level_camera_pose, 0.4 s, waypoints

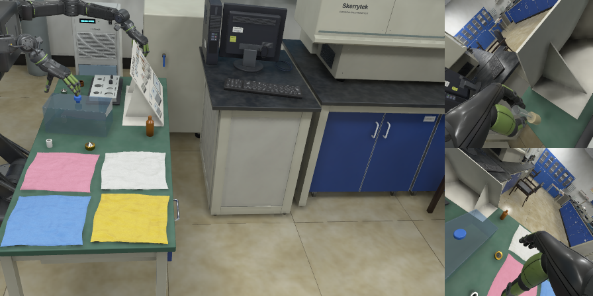R -555 852 1629, 0 100 0, 99 0 10, 96, tips 15 -12 123, 21 106 124, 4 106 125, -13 107 122, -28 104 102. L -356 973 2333, 1 100 1, -97 1 25, 12, tips 15 -33 124, 24 -60 125, 6 -58 125, -10 -42 56, -22 -42 51. Base. Camera 1918, 5 55 84, 100 -9 0
R361713657500600500599500510096t500500500i500500500m500500500r500500500l500500500 L411743833501600501403501525012t500500500i500500500m500500500r500500500l500500500 B500500500

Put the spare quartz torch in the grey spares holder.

L397740831500600500404500527000t502486496i498508497m499506497r500499499
